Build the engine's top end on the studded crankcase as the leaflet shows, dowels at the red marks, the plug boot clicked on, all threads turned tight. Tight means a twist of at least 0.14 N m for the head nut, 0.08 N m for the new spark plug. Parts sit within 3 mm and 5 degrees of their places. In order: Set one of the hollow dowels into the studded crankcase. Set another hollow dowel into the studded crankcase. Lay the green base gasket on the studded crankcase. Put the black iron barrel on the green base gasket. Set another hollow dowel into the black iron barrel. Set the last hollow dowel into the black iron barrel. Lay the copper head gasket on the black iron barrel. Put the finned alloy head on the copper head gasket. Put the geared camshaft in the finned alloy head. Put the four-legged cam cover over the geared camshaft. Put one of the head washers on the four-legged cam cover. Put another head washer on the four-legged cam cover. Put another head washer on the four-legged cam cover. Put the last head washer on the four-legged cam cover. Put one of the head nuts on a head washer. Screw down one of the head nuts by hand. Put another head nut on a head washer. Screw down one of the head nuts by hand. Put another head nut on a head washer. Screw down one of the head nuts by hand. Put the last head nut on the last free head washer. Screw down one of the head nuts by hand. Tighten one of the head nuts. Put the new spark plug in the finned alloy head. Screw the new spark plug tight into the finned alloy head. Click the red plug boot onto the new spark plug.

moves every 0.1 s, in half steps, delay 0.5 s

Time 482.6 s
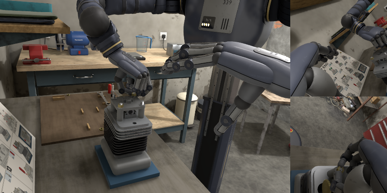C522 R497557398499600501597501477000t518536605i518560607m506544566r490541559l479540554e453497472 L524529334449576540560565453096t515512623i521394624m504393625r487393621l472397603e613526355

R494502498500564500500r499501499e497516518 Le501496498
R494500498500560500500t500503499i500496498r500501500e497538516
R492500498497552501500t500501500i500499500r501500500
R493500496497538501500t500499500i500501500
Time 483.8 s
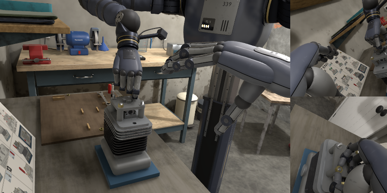C522 R497557398500600500512500401005t519534605i519561606m506545563r491542556l478541551e448492487 L524529334449576540560565453096t515512623i521394624m504393625r487393621l472397603e613526354

Ri499503501
hold
R494500498500494500500t500501500
R494500498500480500500
R496502499500462500500e500476500 Le500500500
R498502499502448501500
R501498498500440500500t500499500i500499500m500499503r499499502l500499501
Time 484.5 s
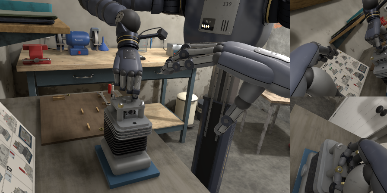C522 R497557398500600500512500401006t519533605i519562606m506545563r491542556l478541551e448492487 L524529334449576540560565453096t515512623i521394624m504393625r487393621l472397603e613526354

R501498498500436500500t499499500i500498500e502500486
R500498500498434499500t499498501m500499505l500499501
R500500500499432497500t499498501m500500506r500500502l501499505e506522475
R500502500501428498500m500500506r500499506
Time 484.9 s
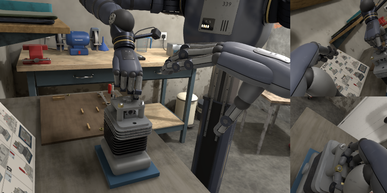C522 R496557398500600501532501405006t519534605i518565607m506545563r491542556l478541551e448490488 L523529334449576540560565453096t515512623i521394624m504393625r487393621l472397603e613526354

R503500499500412500500
R502500501500394500500l500500502e528528423
R502500501500388500500i500498500
R504500499500388500500e546506407
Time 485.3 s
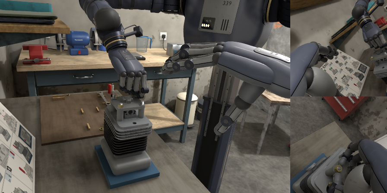C522 R496557398499600500568501427006t518533605i518563607m506544566r490541558l478540552e449490485 L524529333449576540560565453096t515512623i521394624m504393625r487393621l472397603e613526355

R504500501500392500500
R502498501500404500500t500504500i500499499m500500502r500500502l501500502e547492424
R501500503500428500500t500502500i500498499
R499500502501454503500t500504498i500496498m500500499r500501500l501500500
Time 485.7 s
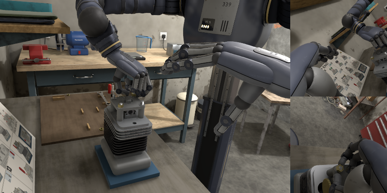C522 R496557398500600500600500494008t518531606i518564608m506544572r490540563l479539557e452496473 L524529333449576540560565453096t515512623i521394624m504393625r487393621l472397603e613526354

R502502501501490503500t499506497i501493497m500500497r500500497l500500497
R501502498499526502500t498507497i501493497m500500497r500500497
R497502497499562502500t499506498i501493497m500500497r500500497e471502539
R497502497499586502500m500500497r500500497l501501498
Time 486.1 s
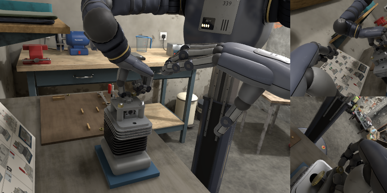C522 R497557398501600500577499564006t519533606i518563607m506543573r490540565l479539559e462497455 L524529333449576540560565453096t515512623i521394624m504393625r487393621l472397603e613526355

R495502496499602502500m500500497l501501498e453496576
R493504496500612500500m500500497r500500497l501501498
R493504496500616500500m500500497l500500498
R491502495500614500500m500500497r500501497l500500498e466476590
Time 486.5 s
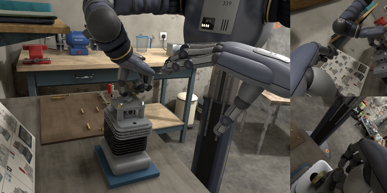C522 R497557398500600500579500562001t519536605i518560606m506543570r490540562l479539556e463496453 L524529334449576540560565453096t515512623i521394624m504393625r487393621l472397603e613526355

R493502496498598499500e477458566
R492502498498580499500m500501498l500501498e486454544
R492502498498570499500r499501499e494454527
R492502498498566499500m500501499e495456522
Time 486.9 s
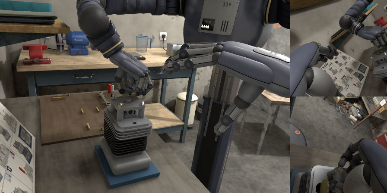C522 R497557398500600501600500491001t519536605i518561607m506544566r490541559l479540554e454496468 L524529334449576540560565453096t515512623i521394624m504393625r487393621l472397603e613527354

R494502500500564500500r500501499e497472516
R497500501500560500500t499506498i501492497r500501499e498512514
R497500501498556499500t500504499i501495499e494540519
R496498499498550499500t500501500i500499500r499500500
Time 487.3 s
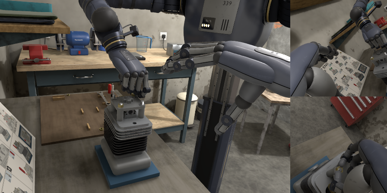C522 R497557398500600501572501430001t519536605i518561607m506544564r490541557l479541552e449489482 L524529334449576540560565453096t515512623i521394624m504393625r487393621l472397603e613526355

R494500498498532499500t501499500i500502500r500499501
R496502499498500499500t500498501i499503499
R496502499500470500500e500480500 Le502500501
R496502499500450500500
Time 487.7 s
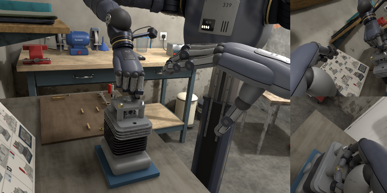C522 R497557398500600501534501406001t519536605i518559607m506545563r490542556l478541551e449485486 L524529334449576540560565453096t515512623i521394624m504393625r487393621l472397603e613527354

R498498499500440500500t500499499i500501500
R501498498501436498500t500498499m500499504r500499502l500499501
R503498499499432497500i500500501e503550490
R504498499498428499500t499499500l500499501e507580485
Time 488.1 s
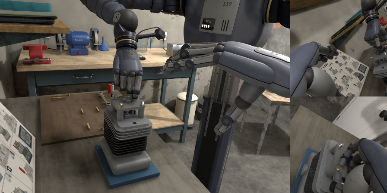C522 R497557398500600500519500402003t519535605i518561607m506545563r490542557l478541551e448489487 L524529334449576540560565453096t515512623i521394624m504393625r487393621l472397603e613526355

R500502500500420500500m500500502r500500502l500500503
R500502500500406500500
R501500498500396500500
R504500501501390498500i500498499r500500501l501500501
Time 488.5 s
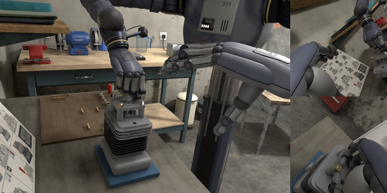C522 R496557398500600501562501422006t519533605i518563607m506544565r490541558l478541552e449486485 L524529333449576540560565453096t515512623i521394624m504393625r487393621l472397603e613526354

R504500501500392500500e543500411
R501500503500398500500e543482415
R501498503500412500500t499502501i500499500m500500506r500500505l500499505
R501500503500436500500t499502500i500498499l500499504e529486453
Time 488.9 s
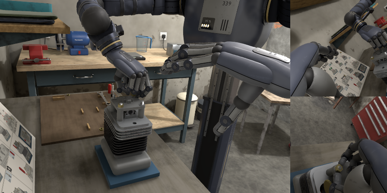C522 R496557397500600500597500475007t518532605i518564608m506544568r490541560l478540554e451499477 L523529334449576540560565453096t515512623i521394624m504393625r487393621l472397603e613526355

R499500502501466503500t500505499i501495498m500500502r500500501l500500501
R500500500501504503500t500507497i502493497m500500497r500500497l501500497
R501502498499538502500t499507497i501493497l501501497
R497502497499566502500i501494498m500500497r500500497l501501498
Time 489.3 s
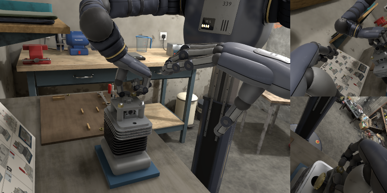C522 R497557398500600500590500543006t518532605i518563607m506544568r490541561l479540555e460499459 L524529333449576540560565453096t515512623i521394624m504393625r487393621l472397603e613526355

R497502497500588500500m500500497r500500497l500500498e460504567
R495502496500604500500i501493497m500500497l500500498
R495502496500610500500m500500497r500501497l500500498e457494591
R493502496499612502500m500500497l500501498
